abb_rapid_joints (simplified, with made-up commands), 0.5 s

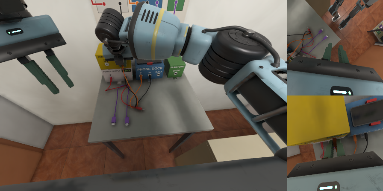R joints 128 -1 -89 67 -111 82 -112, 644 57 131, 47 0 -88, 2 -100 0, 11. L joints 133 44 -70 109 127 -107 -68, 392 169 254, -27 -19 -94, -57 82 0, 21. Torso joints 331. Base. Head -5 52. Camera 209 -8 425, 62 -5 -78, -9 -100 0
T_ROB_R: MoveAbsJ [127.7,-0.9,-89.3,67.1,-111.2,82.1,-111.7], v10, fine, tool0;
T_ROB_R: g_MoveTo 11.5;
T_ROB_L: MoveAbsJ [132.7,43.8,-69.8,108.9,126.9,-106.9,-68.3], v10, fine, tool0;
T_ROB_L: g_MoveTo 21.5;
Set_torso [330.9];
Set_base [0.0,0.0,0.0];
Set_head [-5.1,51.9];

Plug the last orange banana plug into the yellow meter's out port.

T_ROB_R: MoveAbsJ [127.9,0.1,-89.1,69.2,-111.8,82.0,-110.3], v20, fine, tool0;
T_ROB_R: g_MoveTo 0.0;
Set_base [0.6,0.2,0.0];
